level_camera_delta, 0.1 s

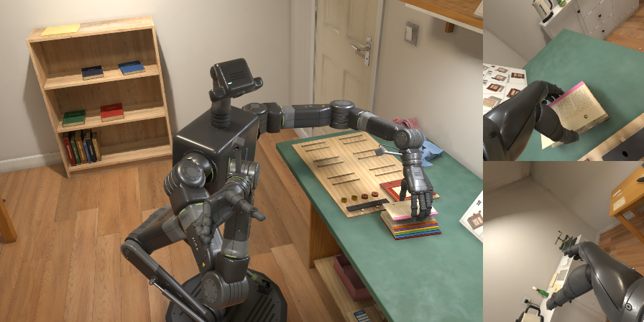R -49 565 695, 38 -4 -92, -92 0 -39, 96, tips 15 -12 123, 21 106 124, 4 106 125, -13 107 122, -28 104 102. L 489 898 1149, -3 100 -2, -12 2 99, 84, tips 16 2 124, 21 -98 126, 4 -96 125, -13 -95 121, -27 -93 108. Base. Camera 955, -3 51 86, 100 6 0

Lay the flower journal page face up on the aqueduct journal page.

R500500500500500500500 L499500500500500500496t499496501i500500500m500502500r501502500l500498499
